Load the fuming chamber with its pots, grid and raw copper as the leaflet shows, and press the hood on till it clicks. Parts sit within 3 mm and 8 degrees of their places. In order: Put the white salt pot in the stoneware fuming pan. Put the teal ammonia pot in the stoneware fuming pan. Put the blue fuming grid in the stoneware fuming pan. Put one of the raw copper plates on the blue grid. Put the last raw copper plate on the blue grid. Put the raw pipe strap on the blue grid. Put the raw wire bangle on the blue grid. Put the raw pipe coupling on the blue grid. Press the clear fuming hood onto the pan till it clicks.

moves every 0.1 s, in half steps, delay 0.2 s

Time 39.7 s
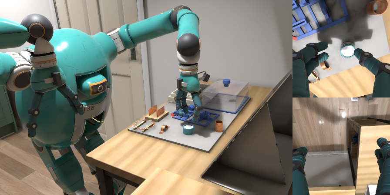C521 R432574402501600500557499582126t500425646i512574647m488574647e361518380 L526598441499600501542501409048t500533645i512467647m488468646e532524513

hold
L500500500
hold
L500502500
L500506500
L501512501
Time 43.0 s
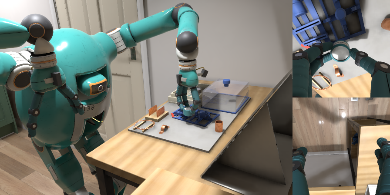C521 R432574402501600501557499582126t500425646i512574647m488574647e361518380 L530596465500600500542500409029t500524645i512478647m488477646e537519538

L518486605e487486607
L518484603
L518484603
L518492603
L516498598
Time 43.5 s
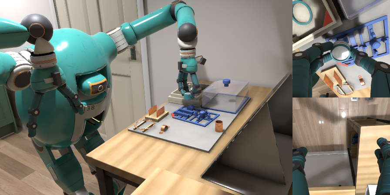C521 R432574402501600500557499582126t500425646i512574647m488574647e361517380 L535592491500600500542500409029t500524645i512478647m488477646e533518567

L514516580
L510530555
L506534529
L502526510
L500514500
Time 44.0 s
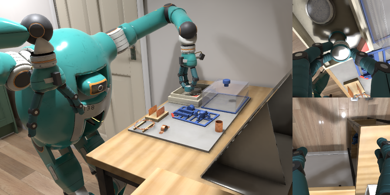C521 R432574402501600500557499582126t500425646i512574647m488574647e361517380 L538597512499600501542501409029t500524645i512478647m488477646e526521584

hold
hold
L500500500
L500502500
L500504500
L500508500
